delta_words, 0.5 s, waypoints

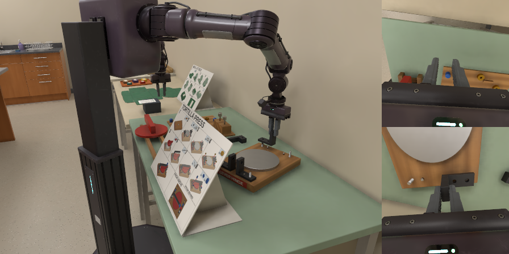R 337 460 1081, -1 100 0, -64 0 77, 14. L -185 426 1623, 0 100 0, 94 0 34, 25. Base. Camera 1396, -1 37 93, 100 2 0

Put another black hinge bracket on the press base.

R down 12 close 13 L right 0 B500500500
